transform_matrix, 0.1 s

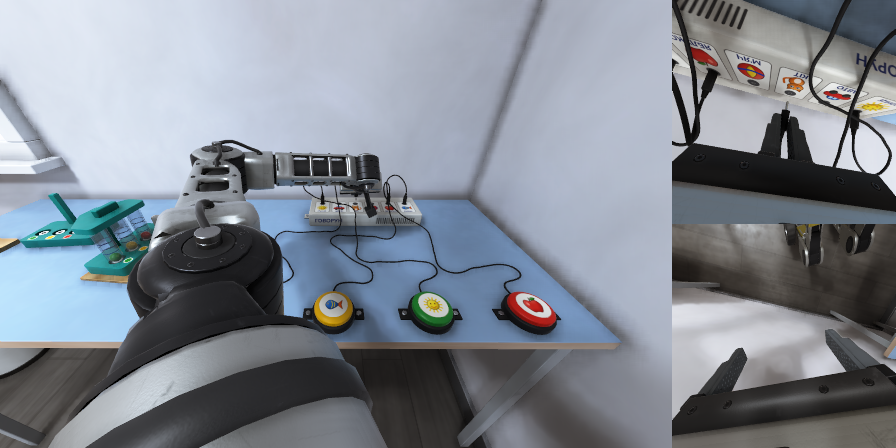R 341 -316 263, 0 0 -100, 0 100 0, 110. L 420 635 95, 34 72 -60, -91 41 -3, 11. Base. Head 64 33. Camera 79 80 393, 37 75 -54, 90 -44 0
right matrix: -1.000 0.001 0.001 0.341 0.001 1.000 0.000 -0.316 -0.001 0.000 -1.000 0.263; gripper: 0.110
left matrix: -0.222 -0.913 0.343 0.420 -0.563 0.407 0.720 0.635 -0.796 -0.033 -0.604 0.095; gripper: 0.011
base: 0.000 0.000 0.000
head: 1.118 0.576

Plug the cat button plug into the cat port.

left matrix: -0.246 -0.899 0.362 0.421 -0.521 0.438 0.733 0.636 -0.818 -0.008 -0.576 0.090; gripper: 0.000
head: 1.116 0.575
